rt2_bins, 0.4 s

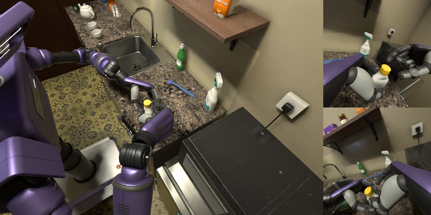R 597 -242 221, 11 82 -56, 99 -14 0, 38, tips 26 38 217, 26 127 220, 11 76 130, -17 71 116, -37 68 105. L 608 -191 117, -18 -79 -59, -97 23 -1, 43, tips 26 -44 217, 36 -112 219, 8 -114 219, -22 -110 213, -49 -113 191. Camera 387 -700 938, 30 50 -81, 86 -51 0

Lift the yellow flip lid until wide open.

0 128 128 128 128 128 128 198 128 128 128 128 128 128 128 128 128 128 128 128 128 128 128 128 128 128 128 128 128 219 130 109 122 127 139 124 128 135 126 128 132 127 129 129 128
